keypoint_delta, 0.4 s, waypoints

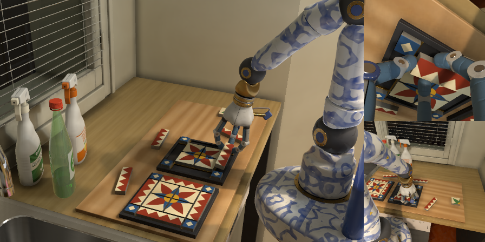R 168 664 1149, -16 98 6, -33 0 -94, 27, tips 0 -19 145, 19 11 146, -20 11 146. Base. Camera 725, 2 45 89, 100 -4 0

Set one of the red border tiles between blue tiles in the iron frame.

R500513498495500487505500515t500505498i487496495m513496495 B500500500
